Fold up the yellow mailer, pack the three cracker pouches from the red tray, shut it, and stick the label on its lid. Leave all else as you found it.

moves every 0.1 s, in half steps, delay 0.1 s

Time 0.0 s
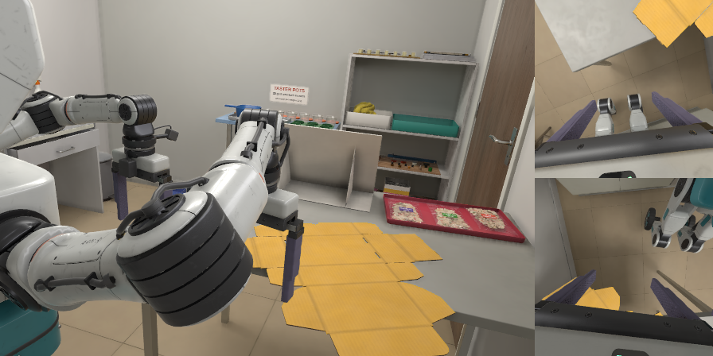C519 R499596393500600500414500551128e487539319 L434603451500600500586500449128e367547484

hold
R500496500 L500496500
R500488500e500488500 L500488500e500488500
R500476500e500474500 L500476500e500476500
R500466500e500464500 L500466500e500464500
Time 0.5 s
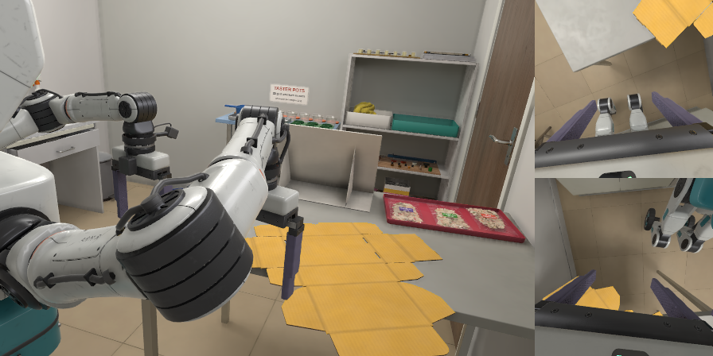C519 R499594393500600500414500551128e487538319 L434601451500600500586500449128e367546484

R500456500e500458500 L500456500e500458500
R500448500e499452502 L500448500e501452498
R500450500e499454502 L500450500e501454498
R500456500e500458500 L500456500e500458500
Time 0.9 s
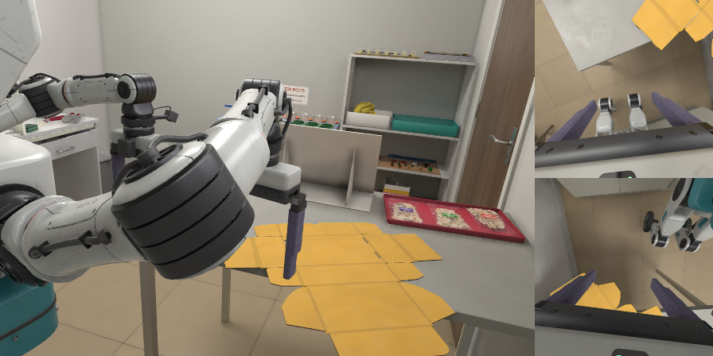C519 R499583393500600500414500551128e486526319 L434589451500600500586500449128e368534483

R500460500e500460500 L500458500e500458500
R500458500e500460500 L500458500e500458500
R500462500e500460500 L500462500e500460500
R500462500e500460500 L500462500e500460500
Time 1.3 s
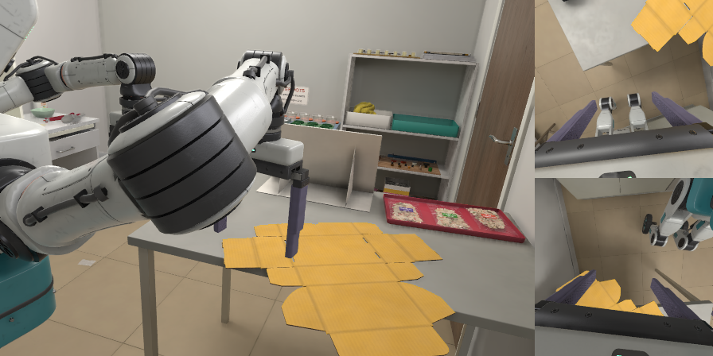C519 R499574393500600500414500551128e486518319 L434580451500600500586500449128e368525483

R500460500e500460500 L500460500e500460500
R500458500e500460500 L500458500e500460500
R500460500e500460500 L500460500e500460500
R500462500e500460500 L500462500e500462500
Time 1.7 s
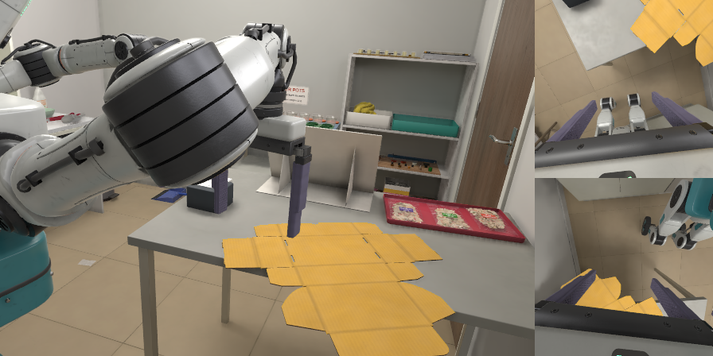C519 R499565393500600500414500551128e486509319 L434571451500600500586500449128e368516483

R500462500e500460500 L500462500e500462500
R500460500e500460500 L500462500e500460500
R500460500e500460500 L500460500e500460500
R500464500e501462498 L500462500e500462500
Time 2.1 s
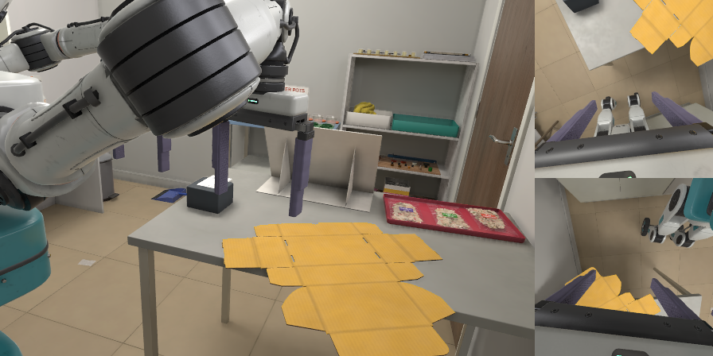C519 R499556393500600500414500551128e486500319 L434562451500600500586500449128e368508483

R500472500e503466500 L500472500e500464503
R500482500e503476500 L500484500e500476503
hold
hold
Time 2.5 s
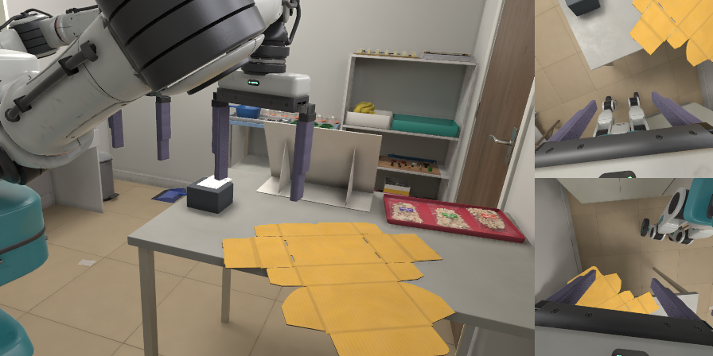C519 R499552393500600500414500551128e487495319 L434558451500600500586500449128e368502484

hold
hold
hold
L485492513
L465484529
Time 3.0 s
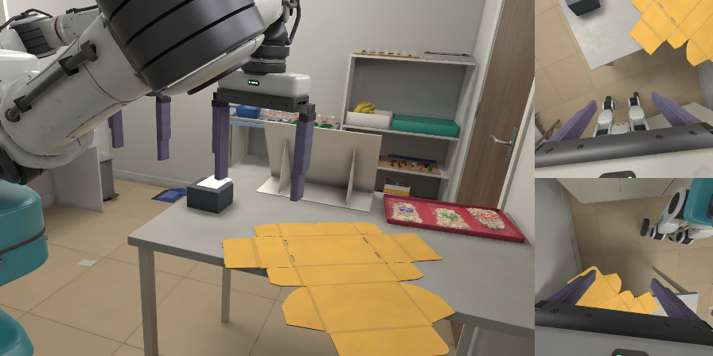C519 R499552393500600500414500551128e487495319 L434558451500600500586500449128e366502485

L442476546
L427472558
L423470564e416490531
L425470561e413472518
